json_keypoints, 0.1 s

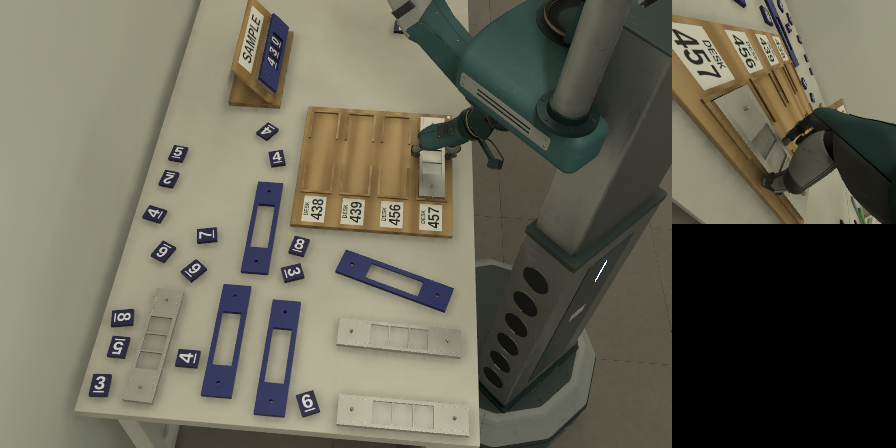R 250 73 809, 26 -24 -94, 68 74 0, 33, tips 16 14 125, 15 81 126, 6 45 62. Base. Camera -414 884 1989, 45 -37 -81, -63 -78 0
{"arm": {"points": [218.5, 101.7, 921.3, 231.6, 53.7, 808.8, 267.8, 93.0, 809.0], "thumb": [15.7, 14.5, 124.6], "index": [15.2, 81.0, 125.5], "middle": [6.2, 44.9, 62.5]}, "base": [0.0, 0.0, 0.000]}

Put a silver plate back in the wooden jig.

{"arm": {"points": [220.1, 108.9, 936.6, 231.9, 59.0, 824.0, 271.5, 104.4, 824.1], "thumb": [15.7, 7.9, 124.6], "index": [15.2, 87.5, 125.5], "middle": [6.2, 44.4, 64.9]}, "base": [0.3, 0.0, 0.000]}
